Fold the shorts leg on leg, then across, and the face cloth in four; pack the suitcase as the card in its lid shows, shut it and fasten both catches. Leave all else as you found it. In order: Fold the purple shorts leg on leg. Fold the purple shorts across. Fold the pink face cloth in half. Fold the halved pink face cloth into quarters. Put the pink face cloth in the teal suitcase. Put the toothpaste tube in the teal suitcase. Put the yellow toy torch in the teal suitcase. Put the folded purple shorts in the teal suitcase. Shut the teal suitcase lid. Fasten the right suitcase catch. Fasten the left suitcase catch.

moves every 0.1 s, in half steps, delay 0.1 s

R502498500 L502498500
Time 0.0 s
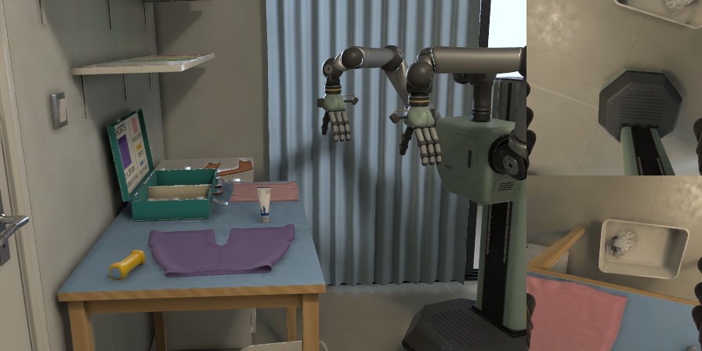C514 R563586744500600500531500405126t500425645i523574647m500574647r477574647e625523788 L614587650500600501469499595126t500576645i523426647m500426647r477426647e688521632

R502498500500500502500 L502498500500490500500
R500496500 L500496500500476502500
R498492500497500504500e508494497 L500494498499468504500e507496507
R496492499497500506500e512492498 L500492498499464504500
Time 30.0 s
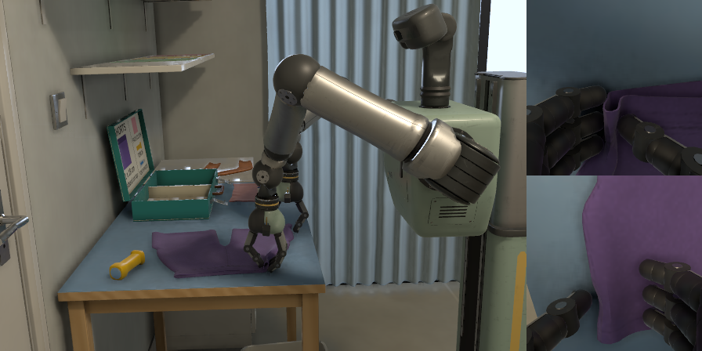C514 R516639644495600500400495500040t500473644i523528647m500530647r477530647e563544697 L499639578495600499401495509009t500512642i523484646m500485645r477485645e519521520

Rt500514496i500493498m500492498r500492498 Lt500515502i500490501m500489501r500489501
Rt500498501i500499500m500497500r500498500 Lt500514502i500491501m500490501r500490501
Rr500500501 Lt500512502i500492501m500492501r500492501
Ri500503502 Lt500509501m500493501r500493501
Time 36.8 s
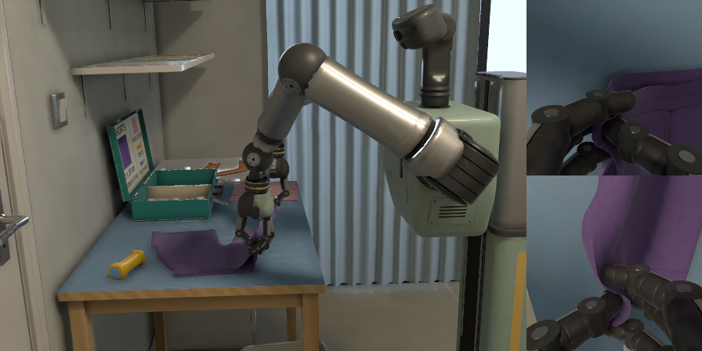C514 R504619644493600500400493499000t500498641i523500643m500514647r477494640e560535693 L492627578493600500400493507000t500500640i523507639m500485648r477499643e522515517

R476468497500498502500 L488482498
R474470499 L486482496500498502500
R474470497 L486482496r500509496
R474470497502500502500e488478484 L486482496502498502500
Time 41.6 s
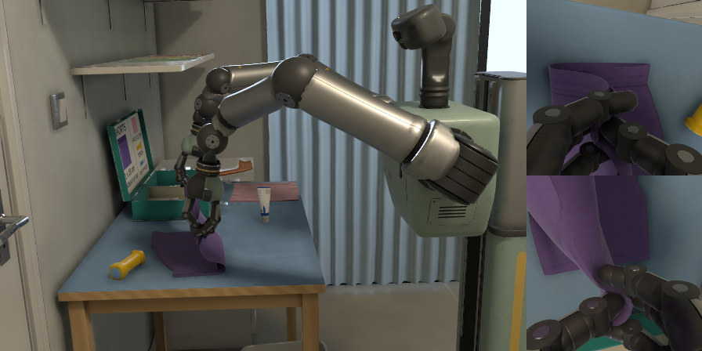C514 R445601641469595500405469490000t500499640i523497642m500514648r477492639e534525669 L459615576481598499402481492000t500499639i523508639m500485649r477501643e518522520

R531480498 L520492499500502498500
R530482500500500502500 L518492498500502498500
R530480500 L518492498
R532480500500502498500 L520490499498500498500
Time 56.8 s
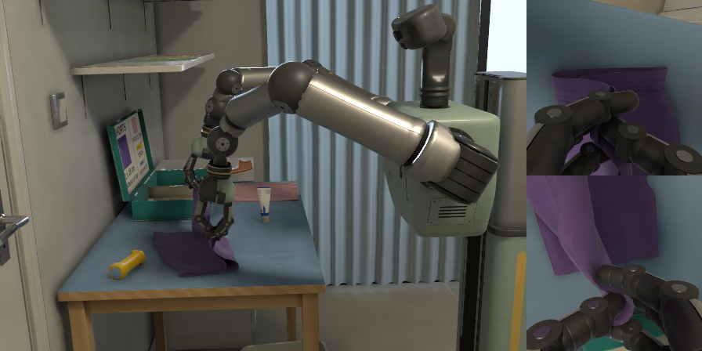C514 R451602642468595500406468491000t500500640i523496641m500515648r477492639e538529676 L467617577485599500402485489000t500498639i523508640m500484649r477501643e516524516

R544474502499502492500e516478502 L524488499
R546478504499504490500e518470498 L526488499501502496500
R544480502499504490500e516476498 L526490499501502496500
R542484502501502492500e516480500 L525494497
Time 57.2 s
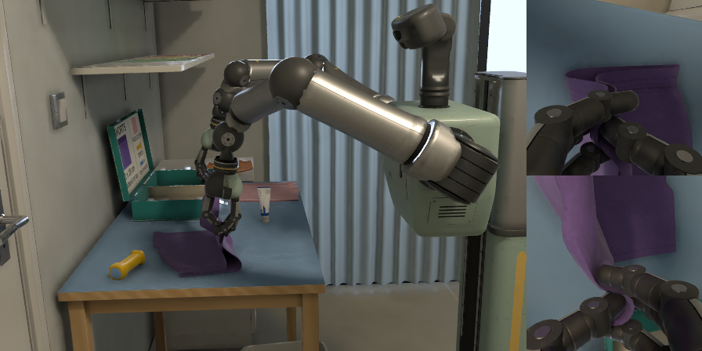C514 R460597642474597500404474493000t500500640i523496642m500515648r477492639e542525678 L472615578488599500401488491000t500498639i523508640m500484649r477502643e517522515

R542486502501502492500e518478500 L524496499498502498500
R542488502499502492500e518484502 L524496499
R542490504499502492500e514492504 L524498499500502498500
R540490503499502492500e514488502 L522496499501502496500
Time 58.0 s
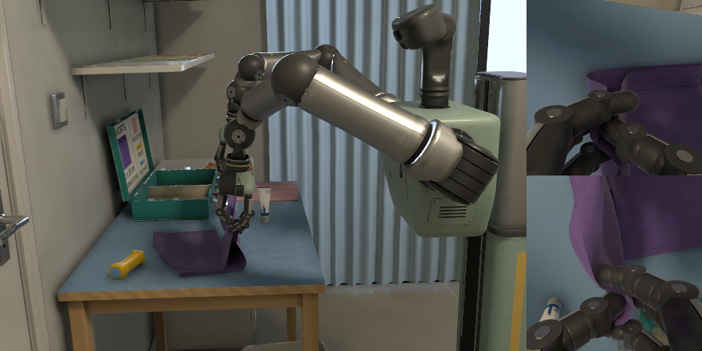C514 R476594643484599500401484496000t500500640i523496642m500515648r477492639e550519679 L481614578491600500401491495000t500498639i523508640m500484649r477502643e518520513

Re504500503
R510496501
L503500494
L503500494
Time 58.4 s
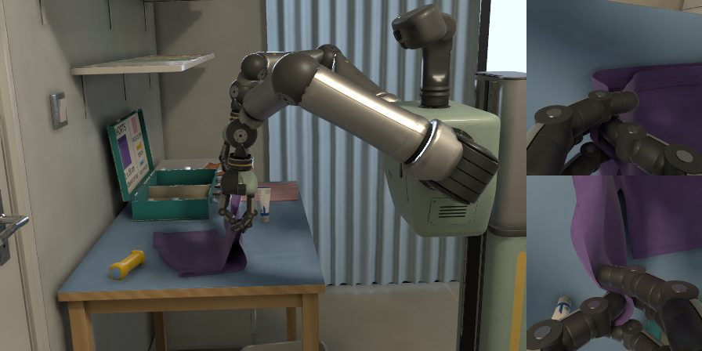C514 R478594643486599500401486497000t500500640i523496642m500515648r477492639e552518680 L482614579492600499400492495000t500498639i523508640m500484649r477502643e518520513

hold
hold
hold
hold
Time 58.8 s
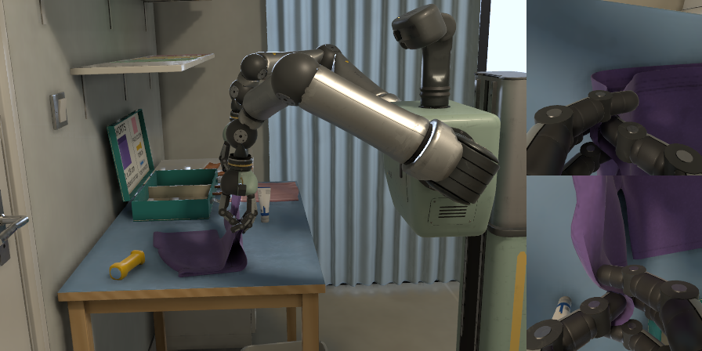C514 R479594643486599500401486497000t500500640i523496642m500515648r477492639e552518680 L482614578492600499400492495000t500498639i523508640m500484649r477502643e518520513

hold
R498502500 L499500496
R492506499502498500500 L497504496500498502500
R488508498 L495506495
R486508498500498502500 L495506493500498502500
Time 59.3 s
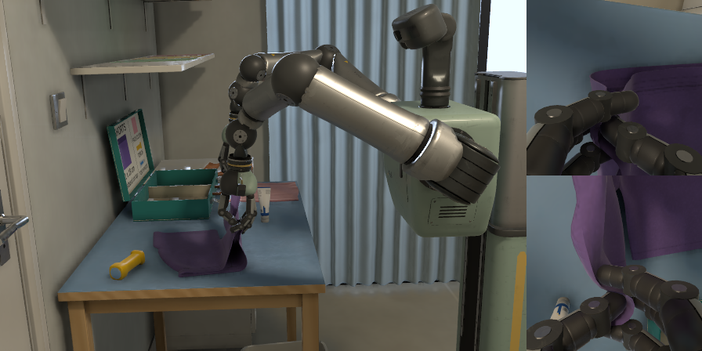C514 R477595643486599500401486497000t500500640i523496642m500515648r477492639e551519680 L482614578491600499401491495000t500498639i523508640m500484649r477502643e518520513

R486510498 L493504495
R486510498500498502500 L493504495500498502500
R484510498 L493506495
R484512498502498502500 L493508495
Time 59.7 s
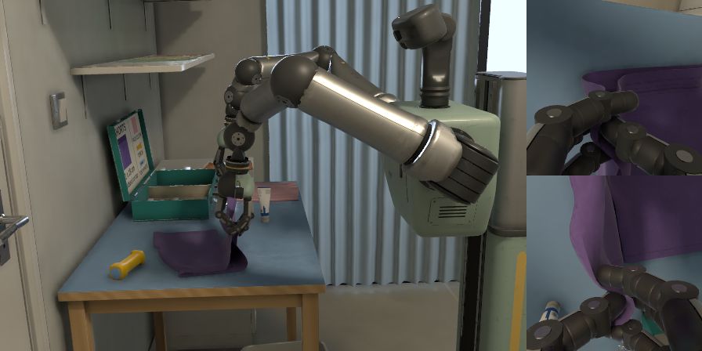C514 R474598643485599500401485495000t500500640i523496642m500515648r477492639e548520679 L480616578490600499401490494000t500498639i523508640m500484649r477502643e517521513

R482512498501498504500 L491508495502498500500
R480512497 L488506496
R480512497499498504500 L488504496500498500500
R478512497499498506500 L490504497500498500500
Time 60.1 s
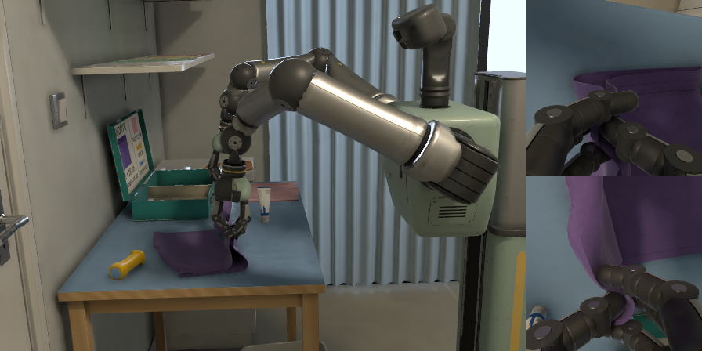C514 R469601642483599500402483494000t500500640i523496642m500515648r477492639e545521677 L477617578490600500401490493000t500498639i523508640m500484649r477502643e516523513

R476512497501498506500 L488506496500498502500
R476510495501496504500 L487506494500498502500
R474510495501496504500 L487504494500498502500
R474510497501496506500e485502488 L486504496502498502500
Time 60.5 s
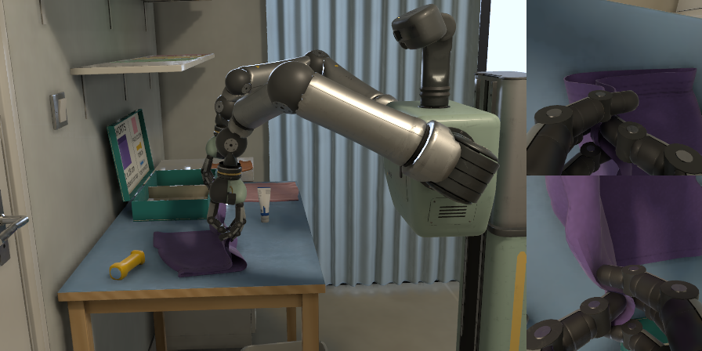C514 R463604642480598500402480492000t500500640i523496642m500515648r477492639e543522676 L474619578490599499401490491000t500498639i523508640m500484649r477502643e516524515

R474510497 L488506496502498502500
R472508496499498506500e481514491 L489506494500498502500
R472510496499498506500e478526497 L487504494500498502500
R474514497501498504500e477524493 L486506496500498502500
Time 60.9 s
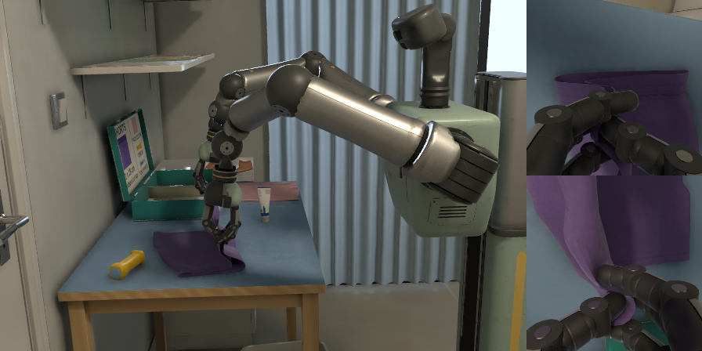C514 R457607641476597500403477490000t500500640i523496642m500515648r477492639e539524674 L471620577488599500401488490000t500498639i523508640m500484649r477502643e515525515

R472514496501498504500e478516487 L486506496500496502500
R472512496 L489506494502496502500
R472512496499498504500 L489506494
R472514496e475526491 L489508494500498502500
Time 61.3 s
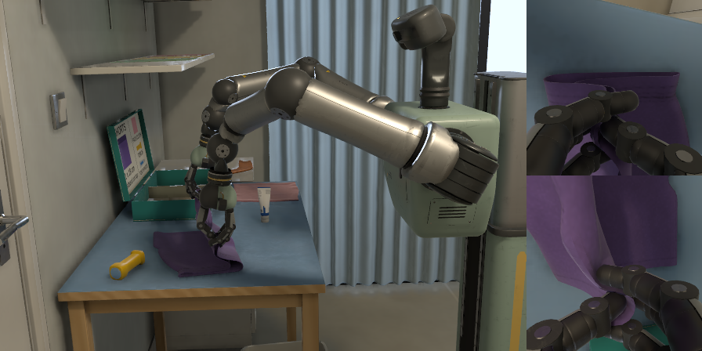C514 R450610641474597500404474489000t500500640i523496642m500515648r477492639e535527672 L468622577487599499402487488000t500498639i523508640m500484649r477502643e515527516

R472514496e475526489 L486508496500496502500
R474516499502500502500 L486506496
R474516497502498502500 L489508494502498502500
R478516495 L491506495502496502500
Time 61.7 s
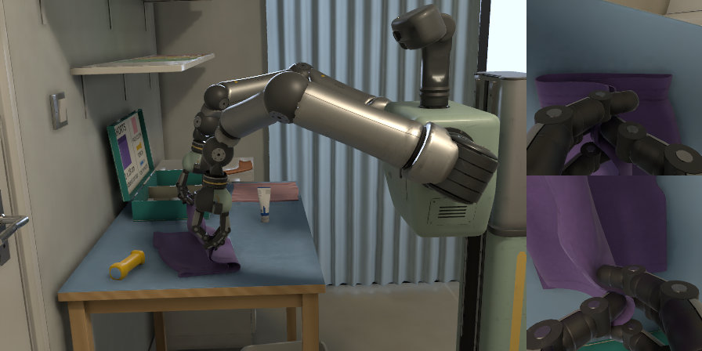C514 R444614641473596500404473488000t500500640i523496642m500515648r477492639e531531670 L464624576487599499402487486000t500498639i523508640m500484649r477502643e514529517

R488508498 L495504495
hold
R502498500
hold
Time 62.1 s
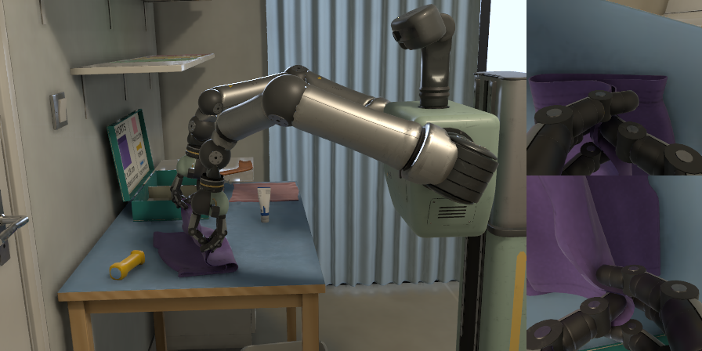C514 R440616640472596500405473488000t500500640i523496642m500515648r477492639e528533668 L462625576486599500402486484000t500498639i523508640m500484649r477502643e514530517

L503498496
hold
R494506499500500498500 L497502496
R482514498 L493506495500498502500
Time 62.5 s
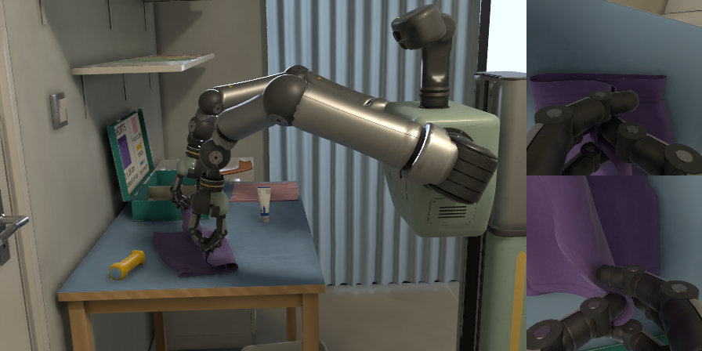C514 R440617640472596500405473488000t500500640i523496642m500515648r477492639e528533668 L462625576486599500402486484000t500498639i523508640m500484649r477502643e514530517

R476518497500498498500 L491508495
R478518497 L489508494500498502500
R480516499502498498500 L491508495
R482518500 L493508495500498502500
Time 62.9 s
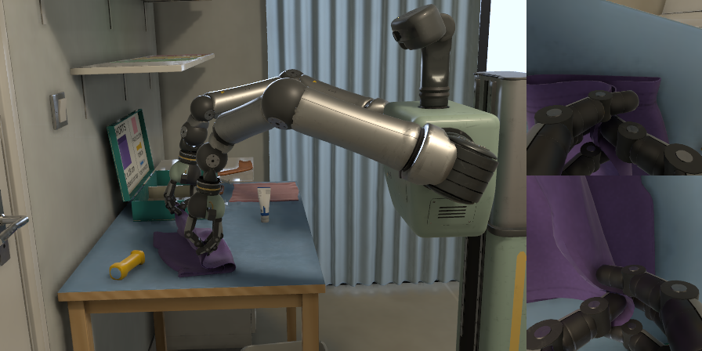C514 R435621640474597500404474487000t500500640i523496641m500515648r477492639e524535663 L459627576485599499403485483000t500498639i523508640m500484649r477502643e513532518

R482516500 L493508495
R482516500500498498500e477530477 L493508495502498502500
R484518500 L493508495
R486518500502500498500 L493508495
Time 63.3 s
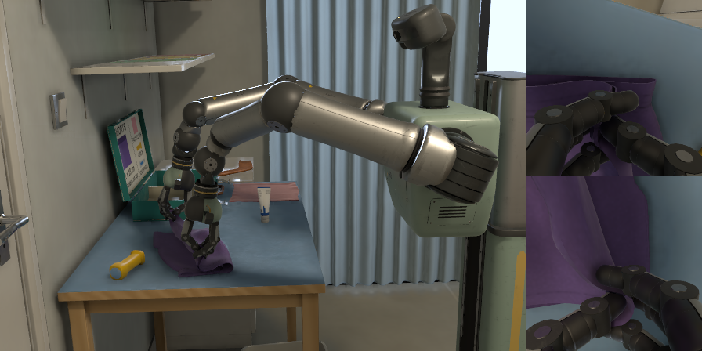C514 R430626640476597500404476485000t500500640i523496641m500515648r477492639e519541658 L457630576484599500403484482000t500498639i523508640m500484649r477502643e512534519

R486516500502500498500 L495508495
R486514500 L497506494500498502500
R488514500500500498500 L497506494
R490514501 L495506493500498500500
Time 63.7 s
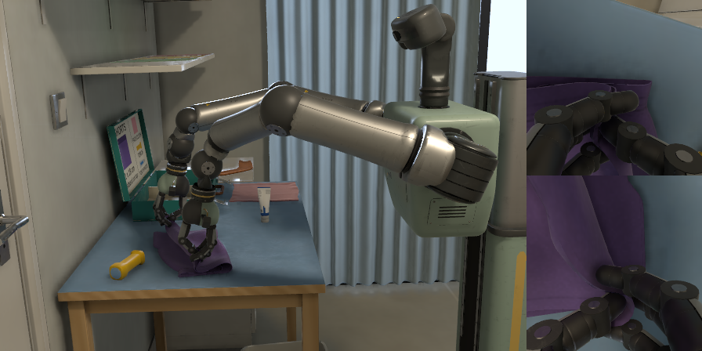C514 R427629639477597500404478485000t500500640i523496641m500515648r477492639e516543654 L455631576483599500403483481000t500498639i523508640m500484649r477502643e512535520

R492514501500500498500 L497506494500498500500
R492512503 L497506494
R496506501 L499502494500498500500
hold
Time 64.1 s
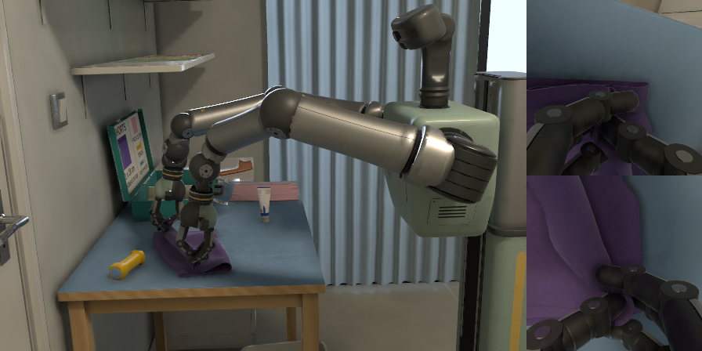C514 R425633639479598499403479485000t500500640i523496641m500515648r477492639e513546649 L454633576483599500403483480000t500498639i523508640m500484649r477502643e512537520

R503496504502500500500 L505498495
R503496504
L503498494
Ri500496498
R506498503t500513492i500499500m500479492r500503502 L507498495t500488493i500497502m500522491r500504498
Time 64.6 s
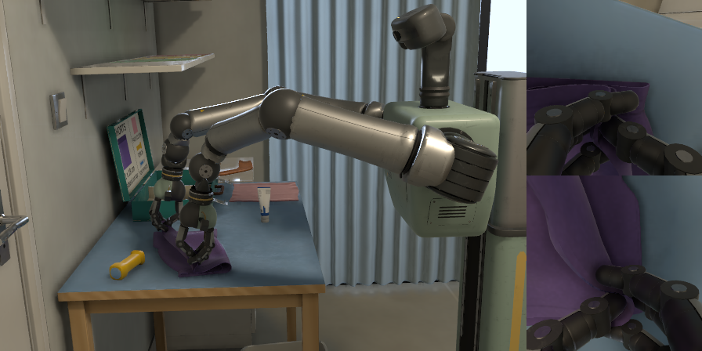C514 R425633639479598500403480484000t500500640i523496641m500515648r477492639e513546649 L454633576483599500403484480000t500498639i523508640m500484649r477502643e512537521

R510498503t500501500i500506503m500487496r500510505 L509498495t500500501i500490505m500515495r500497501
R512496504t500488504i500515505m500496498r500519507 L511496495t500513505i500482506m500505497r500488503
R512494504t500490505i500513505m500493498r500513506 L511496495t500512505i500486505m500508497r500491502
R510494501t500487504i500514504m500497498r500512504 L508496497t500515505i500485504m500506497r500490502
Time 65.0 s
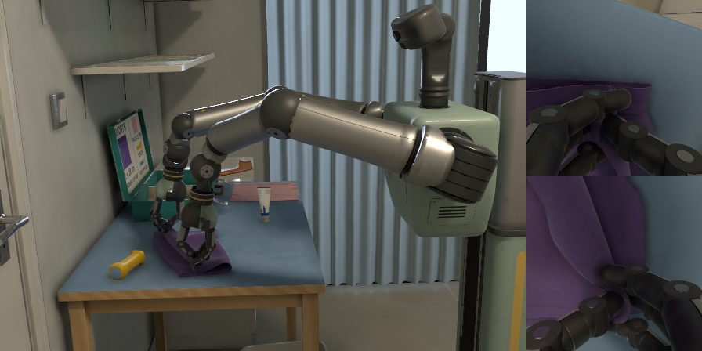C514 R426633639479598500403479484000t500497642i523501644m500514649r477501644e514546650 L455633576483599499403484480000t500501641i523500643m500485649r477497645e512537520

R508496499i500506501m500497498r500505501 L508496499t500511503i500493502m500505498r500495501
R506496497t500492501i500505500m500503499r500505500 L506496499t500512502i500494500m500500498r500495500
Rt500499500i500499500m500501500r500501500 L504496499t500502500i500499500m500499499r500499500
R502494498t500498499i500502500m500505501r500503500 L502496498t500502500i500497500m500494501r500497500
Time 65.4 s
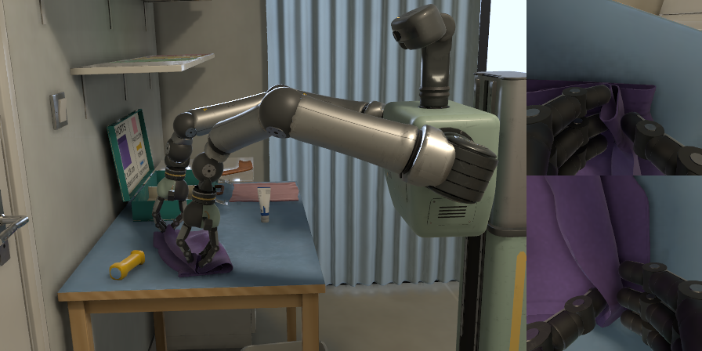C514 R427632639479598500403479484009t500484646i523513647m500511646r477512647e515545652 L456633575483599499403483480009t500517646i523487647m500490645r477487647e512536519

R498494498500500502500t500500499i500501500m500502501r500501500 L498494498t500499499i500498500m500495501r500498500
R496494497t500497500i500504500m500505501r500505500 L496494497t500503499i500495500m500493501r500495500
R494494497500500502500t500499500i500501500m500502500r500501500 L494494497t500500499i500499500m500498500r500499500
R495494495t500497500i500504500m500504500r500504500 L492494497t500503500i500497500m500496500r500496500
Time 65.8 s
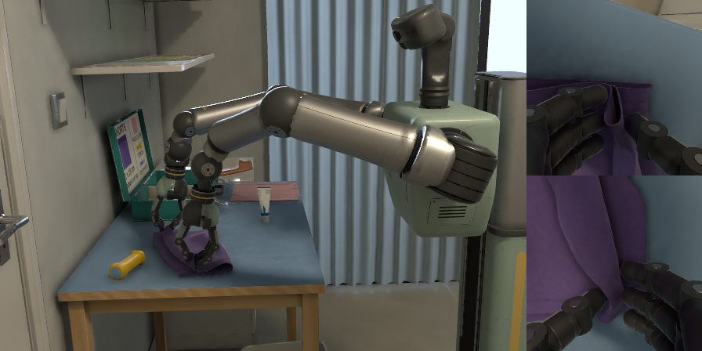C514 R426632639478598500404479485013t500483645i523515647m500514647r477514647e515545652 L455632575483599499403484480015t500518645i523485647m500485646r477485647e512536519

R495494495502500502500t500499500i500501500m500501500r500501500 L492496497t500501500m500499500r500498500
R494494497501500504500t500496500i500504500m500504500r500504500 L496496497t500505500i500495500m500495500r500495500
R496496497t500499500i500501500m500501500r500501500 L496496497t500501500i500499500m500499500r500499500
R496496497t500496500i500504500m500504500r500504500 L494496497t500504500i500496500m500496500r500496500
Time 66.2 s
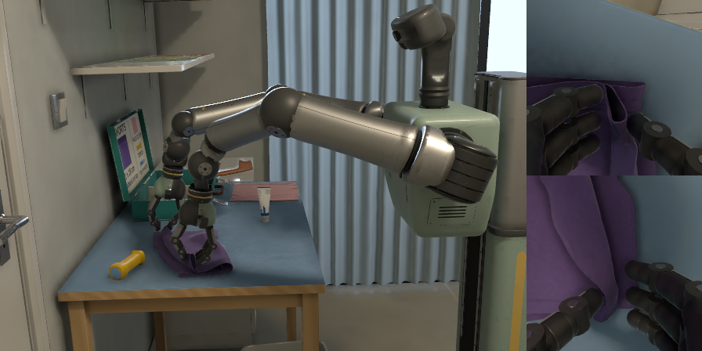C514 R424631639477597501404477484018t500481645i523517647m500517647r477517647e514545651 L454631575483599499403484480021t500520645i523481647m500482646r477481647e512536520

R494496497500500502500t500499500i500501500m500501500r500501500 L494496497500500502500t500502500i500499500m500499500r500499500
R494496497499500504500t500496500i500504500m500504500r500504500 L495496495t500505500i500496500m500495500r500495500
R496496497t500499500i500501500m500501500r500501500 L497496496t500501500i500499500m500499500r500499500
R498496498500500502500t500496500i500503500m500504500r500503500 L496496497t500504500i500496500m500496500r500496500
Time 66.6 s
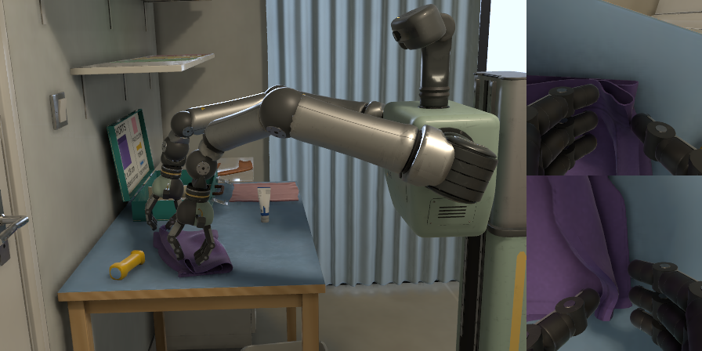C514 R423631639475597500404475484024t500478645i523520647m500520647r477520647e514546650 L452631575483598499404483480027t500523645i523479647m500478646r477478647e512536521

R496496497500500502500t500499500i500500499m500501500r500500499 L496496497t500501500i500499500m500499500r500499500
R496496497t500496500i500503500m500503500r500503500 L496498497500500502500t500505500i500495500m500496500r500496500
R498496498500500502500t500499500i500501500m500500499r500501500 L498498498t500501500i500499500m500499500r500499500
R498498498502500502500t500496499i500504500m500503499r500504500 L498498498t500504500i500496500m500496500r500496500
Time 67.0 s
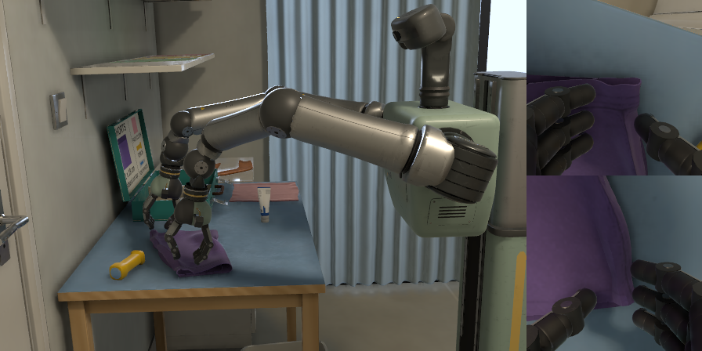C514 R421630639474597500405474485029t500476645i523522646m500523647r477522646e513546649 L451630575482598499404482480033t500526645i523475647m500475646r477475647e512537522

Rt500494500i500507500m500507500r500507500 L498498498t500506500i500494500m500493500r500494500
R500498498500500502500t500491500i500510500m500510500r500510500 Lt500510500i500491500m500490500r500490500
Rt500489500i500511500m500511500r500511500 Lt500510500i500490500m500491500r500490500
Rt500490500i500509500m500509500r500509500 Li500493500m500494500
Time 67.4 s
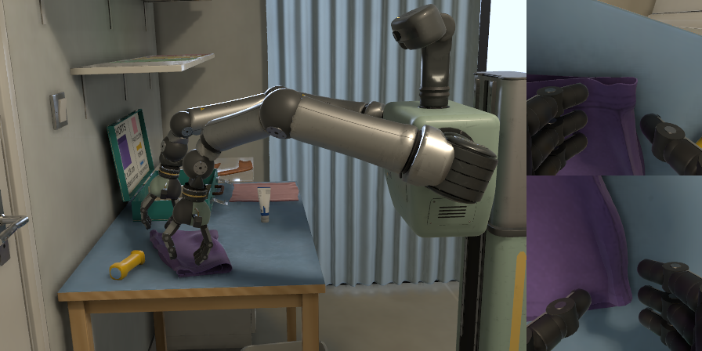C514 R420630639472596500405473485044t500469645i523531647m500530646r477531647e513546650 L450631575482598499404482480049t500534645i523468647m500467647r477467647e512537522

hold
hold
R507484495502498500500 L505488495
R511470493502496498500 L507476495502498500500
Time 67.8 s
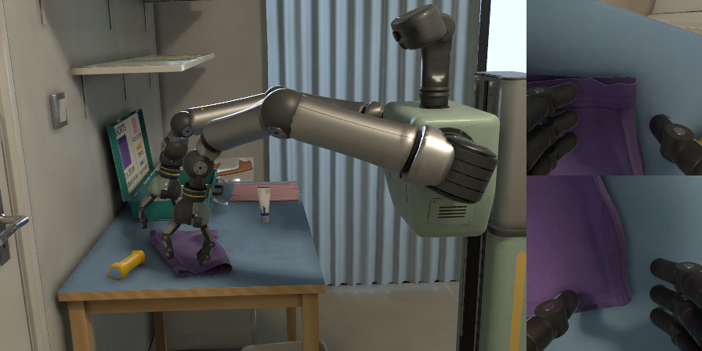C514 R420630639472596500405473484058t500461645i523537647m500537646r477537647e513546650 L450631575482598499404482480058t500539645i523463647m500463647r477462647e512537522

R511460491502494498500 L509470493502498498500
R513462490502494498500 L511470491500498498500
R514466488502492498500 L511470491500498498500
R514470488502490498500e503478490 L512470489501496496500i500501500r500501500
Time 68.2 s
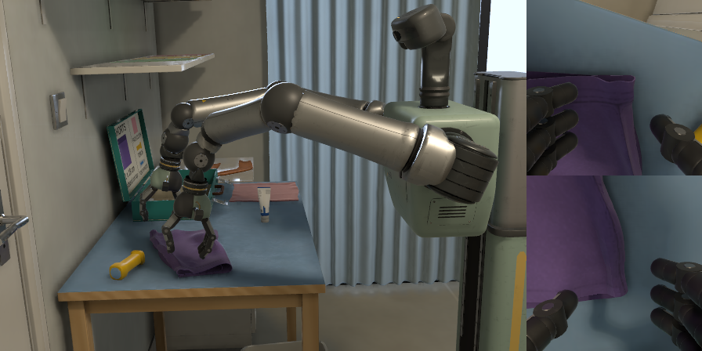C514 R422623637473596500405474480059t500461645i523538647m500537646r477538647e514542650 L451625574483598500404483479058t500539645i523462647m500463647r477462647e513533520

R516472484502490498500 L514472488
R519476478504488499500 L516474488500498498500
R521478477504486497500 L518476484500496498500
R522480473504484497500 L519478480501496496500t500499500
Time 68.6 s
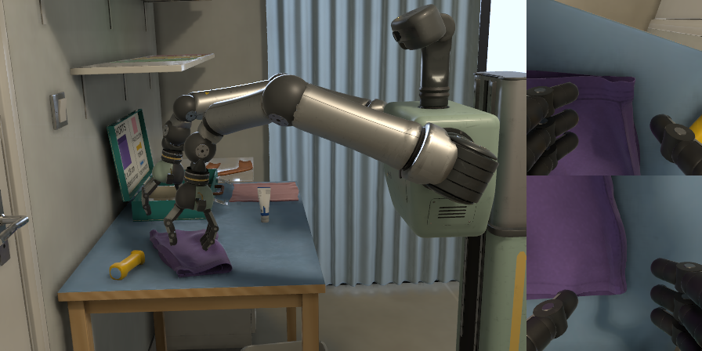C514 R425618634474597500407475473059t500461645i523538647m500537646r477538647e516537650 L453619572484599499404485477058t500539645i523463647m500463647r477463647e514530517

R522480469504482497500 L521480479503496496500
R525482467505480495500 L523480477502494498500
R527482461505478495500 L526480471500494498500
R528482457505476495500t500501500r500499500 L528480469501494496500m500501500
